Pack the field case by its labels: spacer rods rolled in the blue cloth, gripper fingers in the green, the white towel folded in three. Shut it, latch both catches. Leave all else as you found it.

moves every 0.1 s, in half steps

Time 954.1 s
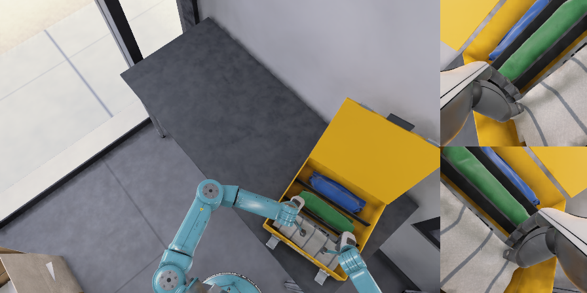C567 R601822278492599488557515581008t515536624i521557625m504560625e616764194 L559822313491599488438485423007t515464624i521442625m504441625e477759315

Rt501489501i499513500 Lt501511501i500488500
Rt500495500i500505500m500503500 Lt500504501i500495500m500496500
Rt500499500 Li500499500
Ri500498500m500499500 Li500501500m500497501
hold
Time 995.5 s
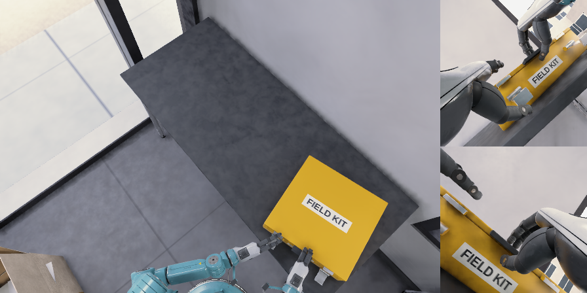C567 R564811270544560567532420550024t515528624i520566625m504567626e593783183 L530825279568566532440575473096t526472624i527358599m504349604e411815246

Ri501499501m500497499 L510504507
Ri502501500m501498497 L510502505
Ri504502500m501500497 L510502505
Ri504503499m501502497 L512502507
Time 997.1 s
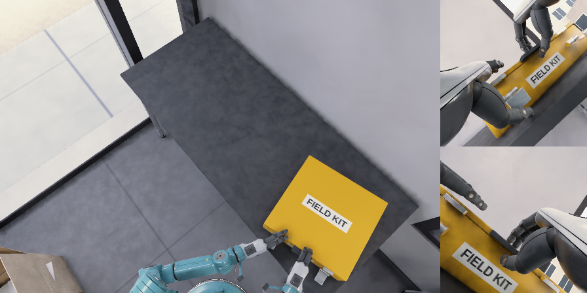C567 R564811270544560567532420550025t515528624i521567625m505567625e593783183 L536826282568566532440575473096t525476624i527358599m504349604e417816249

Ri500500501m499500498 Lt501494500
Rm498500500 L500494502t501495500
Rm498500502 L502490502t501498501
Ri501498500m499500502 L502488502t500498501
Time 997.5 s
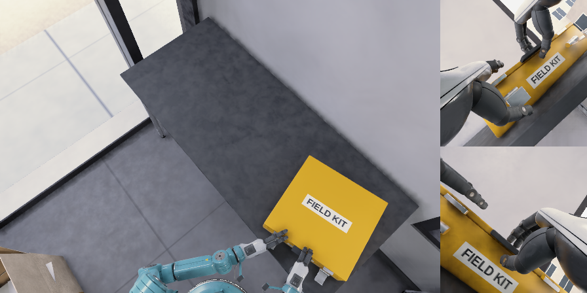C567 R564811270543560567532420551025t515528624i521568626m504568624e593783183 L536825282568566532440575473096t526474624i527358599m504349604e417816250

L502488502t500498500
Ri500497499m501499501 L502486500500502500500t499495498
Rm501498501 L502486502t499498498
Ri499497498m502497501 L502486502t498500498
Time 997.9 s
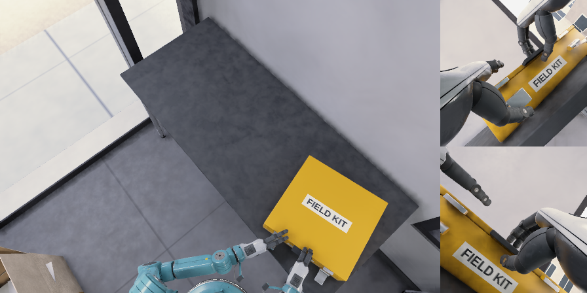C567 R564811270544560567532420551025t515528624i521567626m504568626e593783183 L536823282568566531440575473096t526476624i527358599m504349604e416815252

Rm501497500 L502486504500500500500t498497497
Rm500497499 L502486504t499492497
Ri499500500m499497497 L500488504t500488497
Ri500501501m498497497 L502488504t500488499
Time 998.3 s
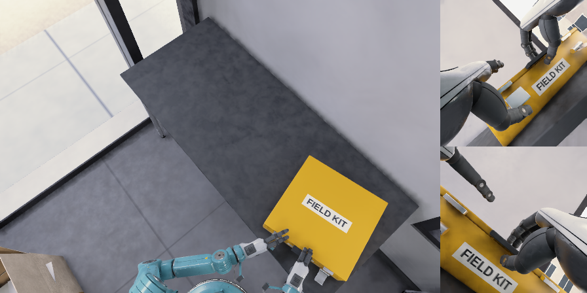C567 R564811270544560567532420550024t515528624i521566624m505568626e593783183 L536820282568566531440575473096t526474621i527358599m504349604e416815254

Ri500502502m498497497 L502488502t501492499
Ri501501502 L502488500t501494499
Ri502501501 L500488500t501495499
Ri502499500m501498500 L500490500t500496499
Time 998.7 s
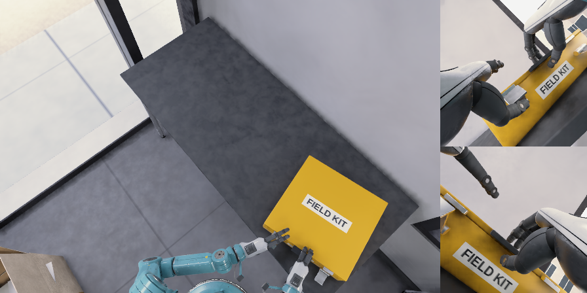C567 R564811270543560567532420551025t515528624i521568626m503567624e593783183 L536818282569566531440575473095t527464620i527358599m504349604e417814256

Ri501498499m503498502 L502490502
Ri500498498m504497502 L502488502
Ri499499498m503496502 L502488504
Ri498499498m502496501 L502488504
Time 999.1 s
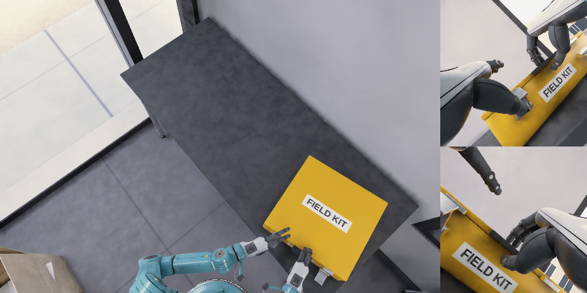C567 R564811270544560567532420550025t515528624i522567625m506568626e593783183 L536815283568566531440575473093t526461620i527358599m504349604e417814258

Ri497500499m499496499 L502488504
Ri499500501m497496497 L502490504t495496499
Rm496499497 L502490504t489493498
Ri501500501m496500497 L502488504t485491496
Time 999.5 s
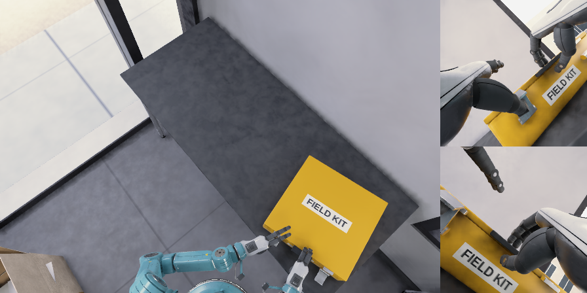C567 R564811270544560567532420551025t515528624i520567625m504568626e593783183 L537813284568566531440575473090t522459619i527358599m504349604e418814260

Rm497499497 L504490506t486491495
Ri502500500m499498498 L504492506
Ri502499501m502498500 L502492504t496496498
Rm504497502 L502492506
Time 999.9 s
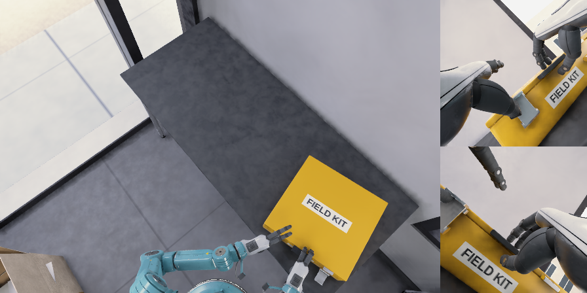C567 R564811270544560567532420551025t515528624i522568626m502568623e593783183 L537811284568566531440575473087t511456617i527358599m504349604e418813262

Ri500498500m504495502
Ri499498499m503495501
Ri498498498m502495501
Ri497498498m501496500
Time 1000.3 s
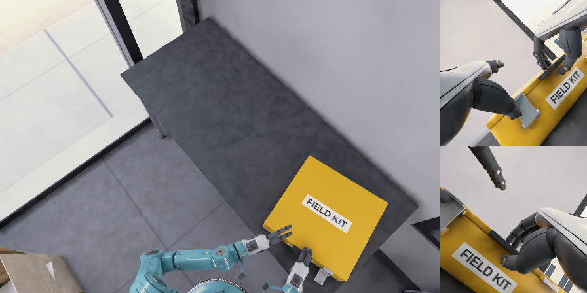C567 R564811270544560567532420550024t515528624i522567626m506567626e593783183 L537811284568566531440575473088t511457618i527358599m504349604e418813262

Ri497499499m499497499 L496500502
Ri499501500m496498497 L488502497
Ri502503502m496501498 L475504490
Ri504503502m496501498 L461502482
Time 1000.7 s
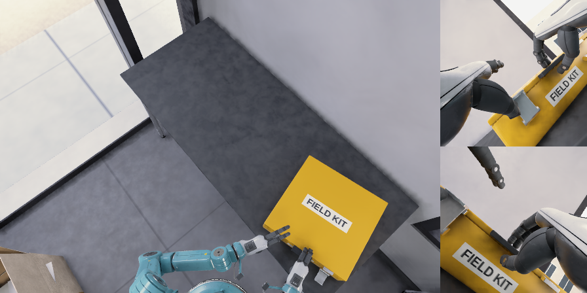C567 R564811270543560567532420551025t515528624i520567625m503568625e593783183 L535812284568566531440575473085t509454616i527358599m504349604e416813260

Ri504502502m498500498 L453500481e453488487
Ri504500501m500499498 L453498487498502502500e450482499
Ri502498500m503498500 L454494499498504504500e449474517
Ri499496498m504497501 L453488509498508506500
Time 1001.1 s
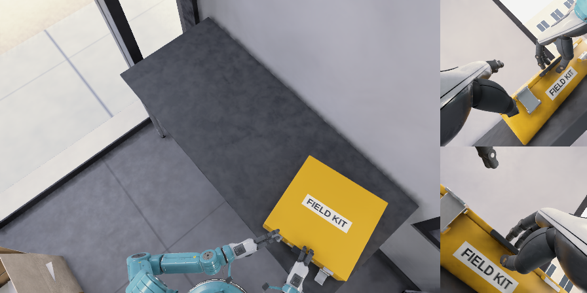C567 R564811270543560567532420551026t515528624i524570627m502568623e593783183 L526811281568567530439574473082t508451615i527358599m504349604e405809260

Ri496496498m504495502 L453484515498510506500
Ri496497498m503494502 L455480519498512506500
Ri496496498 L455480521498512508500
Ri496497499m499495500 L455480523498512508500
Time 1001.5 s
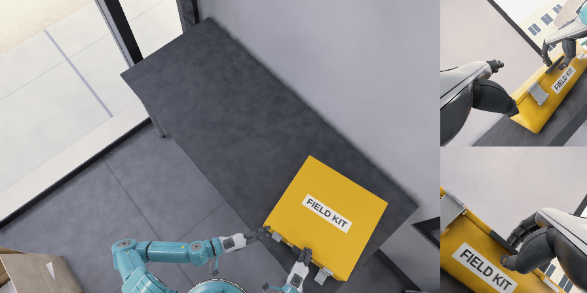C567 R564811270544559567532420550024t515528624i521566625m506567627e593783183 L515807284567570524434571477082t508451615i527358599m504349604e393797272

Ri499500500m497496497 L455480523498512508500
Ri501503502m496499497 L455480521498512506500
Ri504504502m496501498 L459482520498512506500
Ri504504502m497501497 L463484518498512506500
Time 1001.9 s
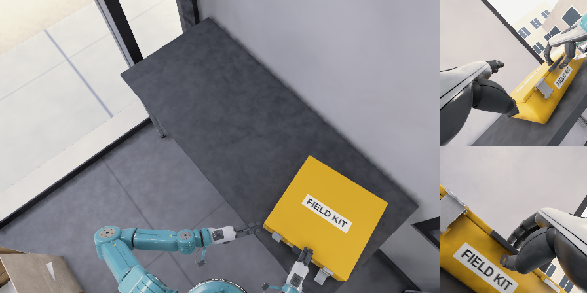C567 R564811270543560567532420551025t515528624i520568626m503568625e593783183 L504803289565574516428567483082t508451615i527358599m504349604e383780280

Ri505503501m499500498 L471486516498508506500
Ri503500500m502499498 L479490511500506504500
Ri501497499m504498501 L486494505500504502500
Ri497495498m504496502
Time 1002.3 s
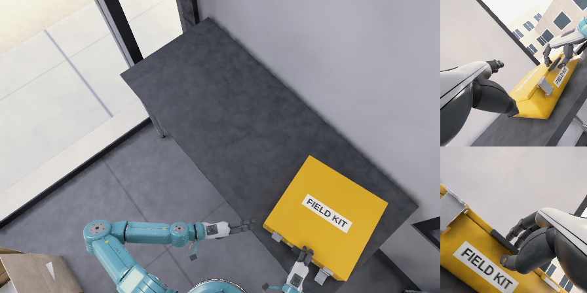C567 R564811270543560567532420551026t515528624i525570626m503568624e593783183 L499800291563576512425564486082t508451615i527358599m504349604e379769283

Ri496495498m503493501
Ri496494497m502493501
Ri496495498
Rt500501501i499511501m501511501
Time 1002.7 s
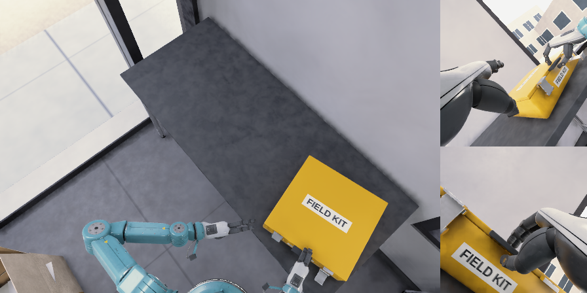C567 R564810270544559568532420550023t515528624i520564624m506566627e593783183 L499800291563576512425564486082t508451615i527358599m504349604e379769283

Ri501515503m500513502
Ri502515502m500516503
Ri502515501m499516502
Ri502515500m499516501 L500500500
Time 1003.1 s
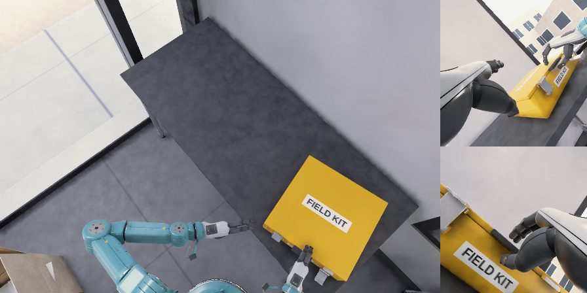C567 R564811270543560567532420551037t515529625i521579626m507581629e593783183 L499800291563577512425564486082t508451615i527358599m504349604e379769283

Ri502515499m499516500
Ri502515498m499516499
Ri501515497m499516498
Ri501515496m499516497
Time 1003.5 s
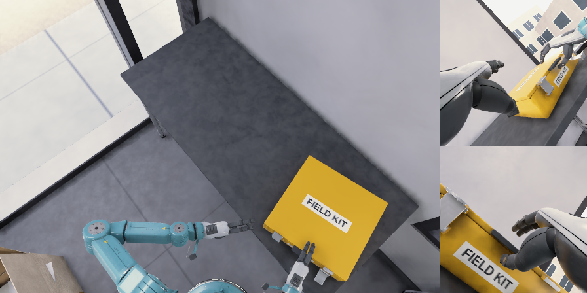C567 R564811270543560567532420551060t515529625i523601625m505605629e593783183 L499800291563577512425564486082t508451615i527358599m504349604e379769283

Ri501515495m499516496
Ri501513494m500516494
Ri501510495m500516493
Ri500506496m500515492
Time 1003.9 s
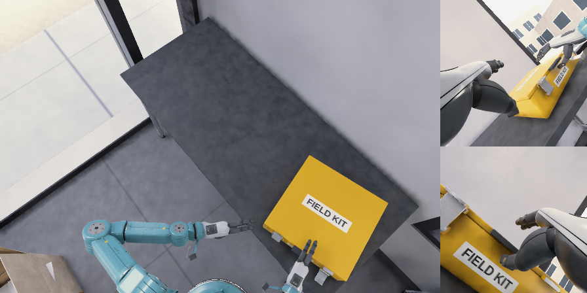C567 R564811270543560567532420551077t515529625i524617619m505625623e593783183 L499800291563577512425564486082t508451615i527358599m504349604e379769283

R498500494m500515491
R493502484500498502500i500506496m500514490
R488502471498498502500i501506496m500514489e505498488
R482504459498498502500m500510491e505500484
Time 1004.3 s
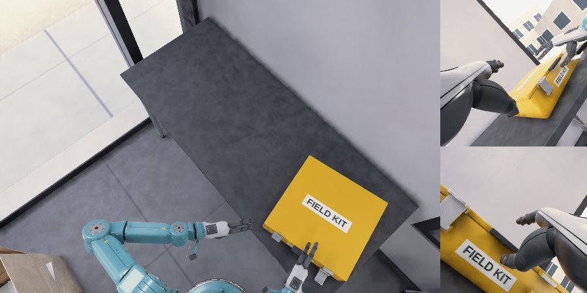C567 R563812266542561567532421552088t515529625i524620618m504644611e593783182 L499800291563576511425564486082t508451615i527358599m504349604e379769283

R485504453498496502500i501506496m500507494
R493508451496496502500i500506496
R505510452496496504500i500506496
R515514453496494504500i500506496
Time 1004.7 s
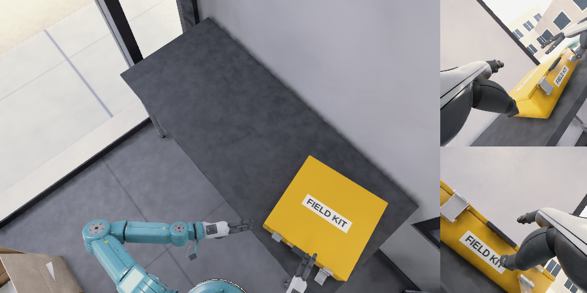C567 R561813256539563567532423554094t515529625i524623616m504651605e595782174 L499800291563576511425564486082t508451615i527358599m504349604e379769283

R523516453494494504500t500501500i501506496
R529516456494494504500t500500499i501506496e519468447
R531518458494494502500t500499500i501505496e517464449
R534520462496494502500t500498500i500505496e515464447
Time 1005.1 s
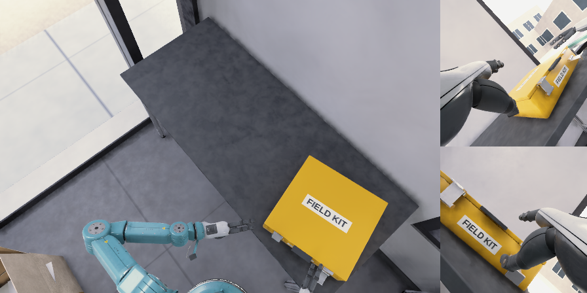C567 R566817246534567566531426559096t515529624i525629611m504651605e599776162 L499800291563577511425564486082t508451615i527358599m504349604e379769283

R536520470496494502500i500505496
R535520478496496502500i500505495
R529516482496498502500t499499500i501505495
R523512487498498502500t500499500i501505495
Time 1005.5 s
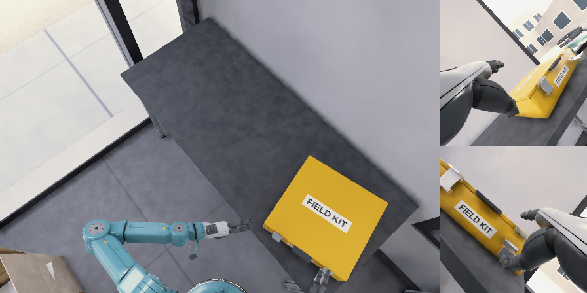C567 R573821240531569565530428562096t515527625i525633608m504651605e600770153 L499800291563576511425564486082t508451615i527358599m504349604e379769283

R514508493t502499501
Rt504498501i500505495
Rt504498501i500505495
Rt502497501i500505495
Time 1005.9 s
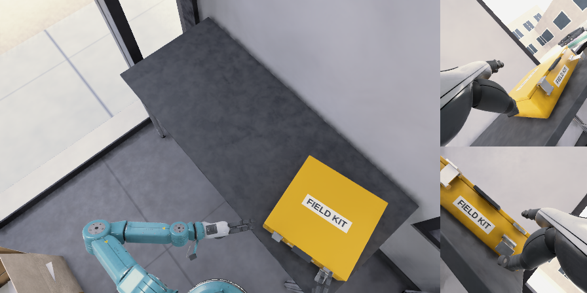C567 R575822240531569565530428563096t518525626i526637604m504651605e600769151 L499800291563577511425564486082t508451615i527358599m504349604e379769283

Rt502496501i501505495
R500502502t502495501i501504496
R502504504t502494501
R504506506502502498500t501493501
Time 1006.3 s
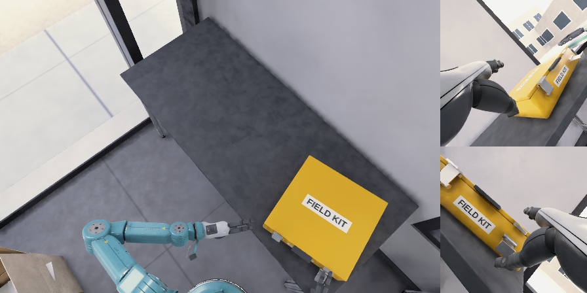C567 R575822240531569565530428563096t520519627i527642599m504651605e600769152 L499800291563577512425564486082t508451615i527358599m504349604e379769283

R504508506504504496500t499493500i500499500
R504508506504504498500t497494500i500499501
R504506508504502498500t495496500
R506506508504502498500t497497500
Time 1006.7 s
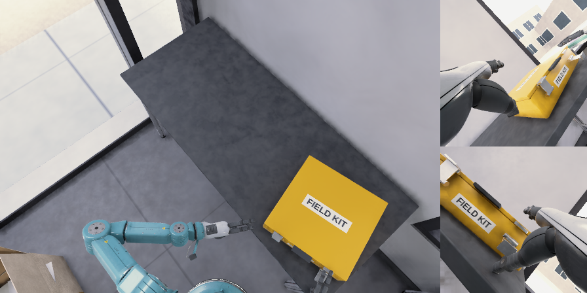C567 R576824241533567566530426560096t519512627i527642599m504651605e600772154 L499800291563577512425564486082t508451615i527358599m504349604e379769283

R506508508502502498500t496497500
R500500500500500500500t495497499
R498502496t495497499
R500502498t496497499
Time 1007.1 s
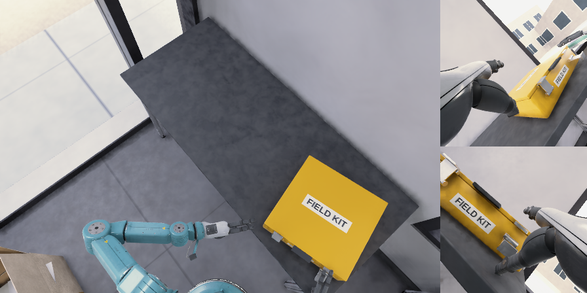C567 R576824242534566567530425559096t514513627i527642599m504651605e599772154 L499800291563577512425564486082t508451615i527358599m504349604e379769283

Rt498497500
hold
hold
R500498496
R498494494500502498500
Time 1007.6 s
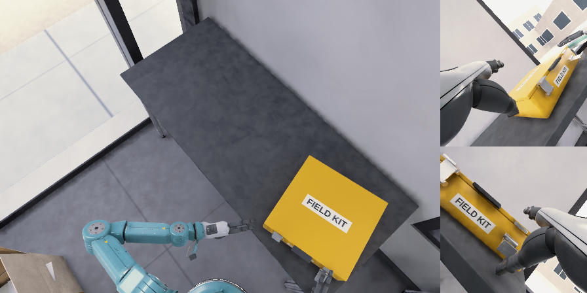C567 R576823242534566567530425559096t513513627i527642599m504651605e599772154 L499800291563577511425564486082t508451615i527358599m504349604e379769283

R496490494502504498500
R494490496502504498500
R496494498
hold
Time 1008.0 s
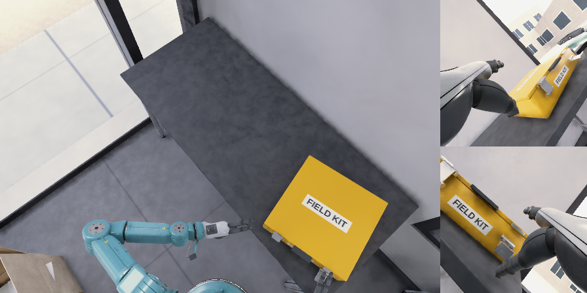C567 R575822241536565567531424558096t512510627i527642599m504651605e599773154 L499800291563576511425564486082t508451615i527358599m504349604e379769283

hold
Rt496497499
Rt498497499
Rt500501500
Rt502505501
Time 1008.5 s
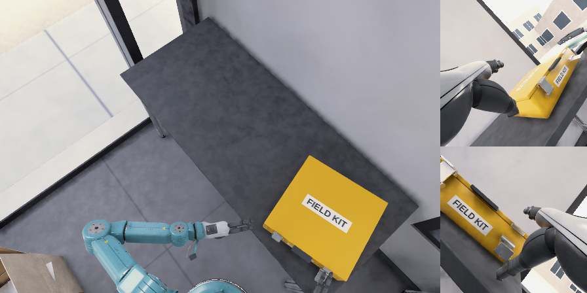C567 R575822241536565567531424558096t510508626i527642599m504651605e599773154 L499800291563577512425564486082t508451615i527358599m504349604e379769283

Rt502505501
Rt502504500
Rt501503500
hold
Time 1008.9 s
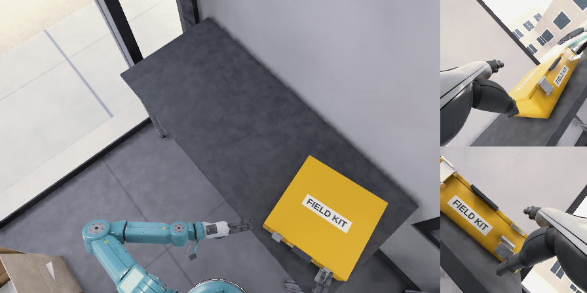C567 R575822241536565567531424558096t512515627i527642599m504651605e599773154 L499800291563577512425564486082t508451615i527358599m504349604e379769283

Rt500501500
hold
Rt500499500
Rt501499500
R500498500t504475496i498488511m500478515
R502496500502500498500t504473496i495467524m500461520
R502492502506500496500t501478496m500462516
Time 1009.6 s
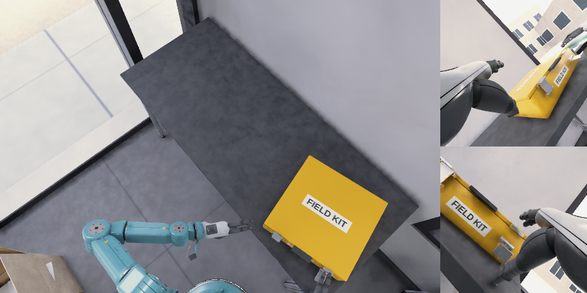C567 R575821241537564567530424557096t515498626i524630611m505630619e599773154 L499800291563577512425564486082t508451615i527358599m504349604e379769283

R502488504508500496500t501488497
R502484504510500495500t500490497i499489505m500490502
R504482506512500493500t500493498i499495502
R502480506512500495500t499499499
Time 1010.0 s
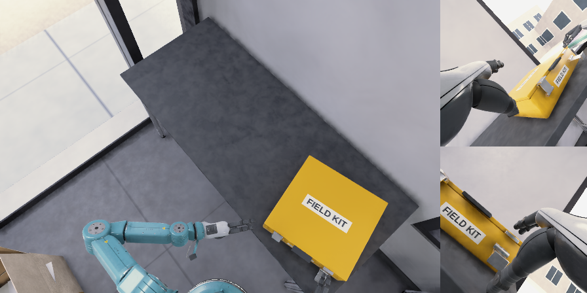C567 R576817242539558572527418551096t516486622i521607624m505607625e599773154 L499800291563577512425564486082t508451615i527358599m504349604e379769283

R502482506510500495500t500501500
R502486504508500494500t500502501
R502490504506500496500
R502492502506500498500
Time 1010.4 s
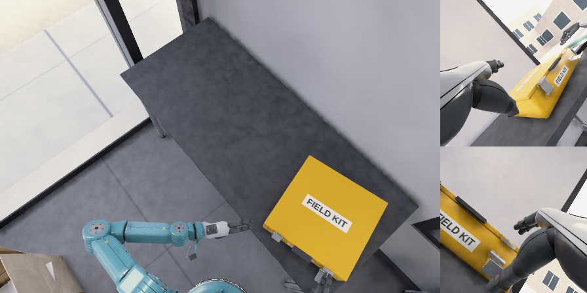C567 R577814243541551575524414545096t515487623i521606624m505606626e599774155 L499800291563577512425564486082t508451615i527358599m504349604e379769283

R502494502
hold
R500500500
hold
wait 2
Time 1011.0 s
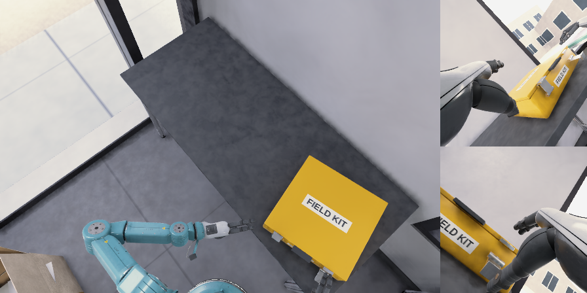C567 R577813243541550576524414544096t515488623i521606624m505606626e599774155 L499800291563577512425564486082t508451615i527358599m504349604e379769283

R500502500502500498500t500505501i500495501m500495499
R500504500504500496500
R500506498508500496500i500496501m500495500
R498510498512500495500t499506502m500500501
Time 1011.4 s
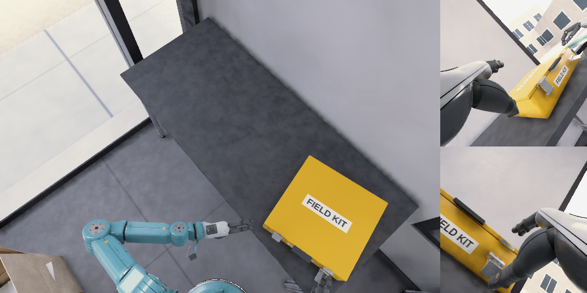C567 R577814243542546578522411540091t516493624i521597627m505601625e598775155 L499800291563577512425564486082t508451615i527358599m504349604e379769283

R498512498514500493500t499501500i501504498m499499500e493518518
R498512498514500493500
R498510498512500493500m500499500
R498510498512500493500t500499500i500505498
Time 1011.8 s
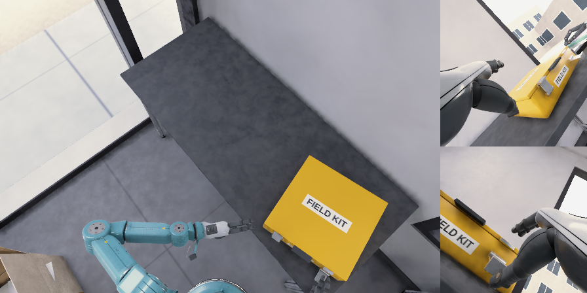C567 R576816243544535582517406531090t515494624i521597627m504601625e597779158 L499800291563577512425564486082t508451615i527358599m504349604e379769283

R500508500510500495500
R500506500506500496500
R500504498504500498500
hold
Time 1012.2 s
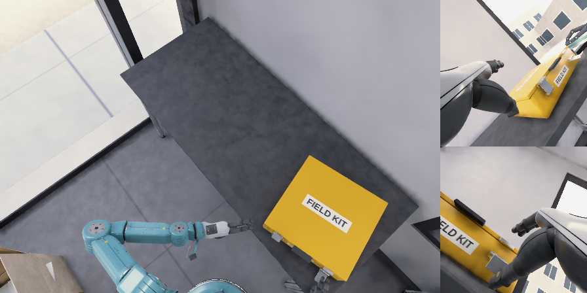C567 R576817243545530584514405526091t515493625i521597627m504601625e595782160 L499800291563577512425564486082t508451615i527358599m504349604e379769283

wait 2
R500500502
R502500504
R504500508
R505500510
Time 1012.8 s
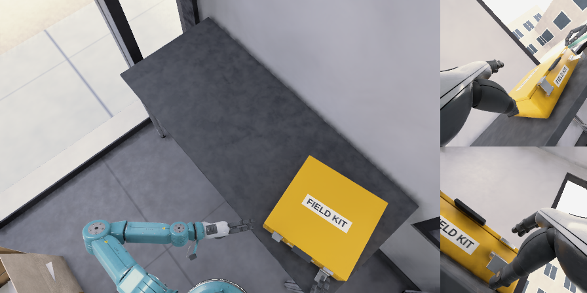C567 R577817244545530584514405526091t515494625i521597627m504601625e595782160 L499800291563577512425564486082t508451615i527358599m504349604e379769283

R505502510
R506502508
R506500508
R505500510
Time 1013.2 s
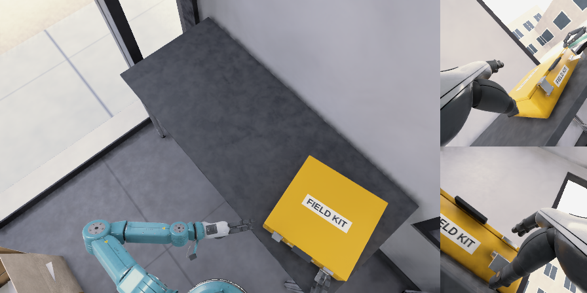C567 R578817246545530584514405526091t515494625i521597627m504601625e595782161 L499800291563577512425564486082t508451615i527358599m504349604e379769283

R505500510
R505500510
R505500510
R506500508
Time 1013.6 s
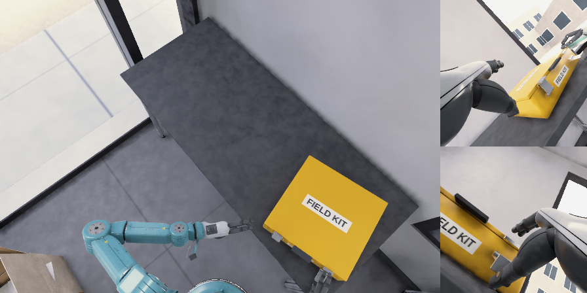C567 R579817248545530584514405526091t515493625i521597627m504601625e595782162 L499800291563577512425564486082t508451615i527358599m504349604e379769283

R504500508
R504500506
R502500504
hold
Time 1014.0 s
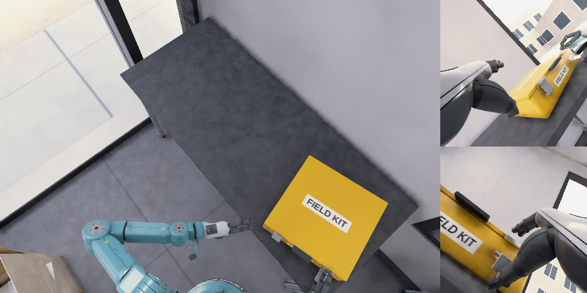C567 R580817249545530584514405526092t515492624i521597627m504601625e595782163 L499800291563577512425564486082t508451615i527358599m504349604e379769283

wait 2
R500498500
R500494498t501502500
R498490498500500498500
R498490498
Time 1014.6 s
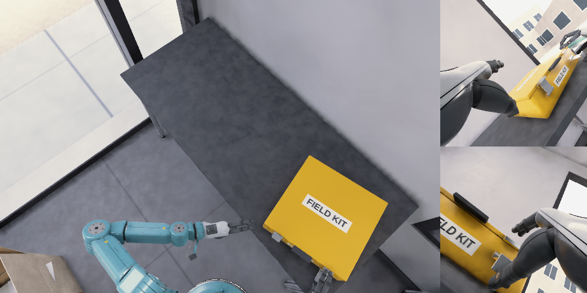C567 R580817249545530584514405526092t515492624i521597627m504601625e596781162 L499800291563577512425564486082t508451615i527358599m504349604e379769283

R498490498
R498488498
R498488498t500502501e506492502
R500490498
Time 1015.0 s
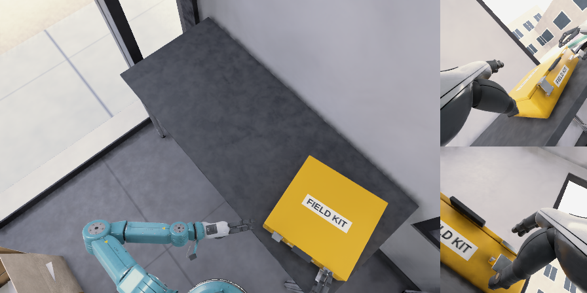C567 R579814248545530584514405526091t516493624i521597627m504601625e596780162 L499800291563576512425564486082t508451615i527358599m504349604e379769283

R500490500
R500488500
R500488500
R500488500t499502500
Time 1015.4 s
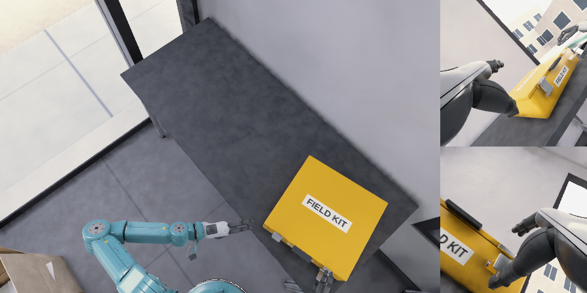C567 R579812248545530584514405526091t516494625i521597627m504601625e597779161 L499800291563576512425564486082t508451615i527358599m504349604e379769283

R500488500
R500488500
R502490502
R502490502
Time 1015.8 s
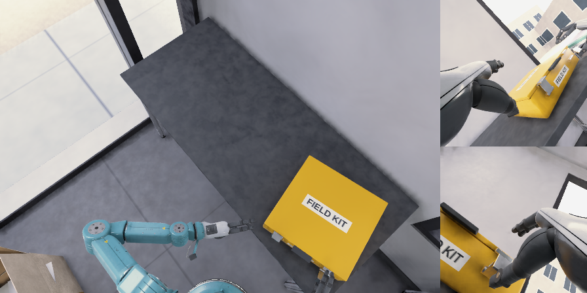C567 R579809248545530584514405526090t515495624i521597627m504601625e598778160 L499800291563577512425564486082t508451615i527358599m504349604e379769283

R502488502t499500500
R502488502
R502490504
R504490504t500500501
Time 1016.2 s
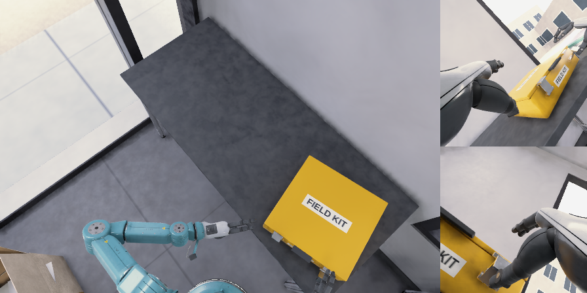C567 R579807249545530584514404526090t515494624i521597627m504601625e598776160 L499800291563577512425564486082t508451615i527358599m504349604e379769283

R504490504
R504490504
R504488504
R504488504
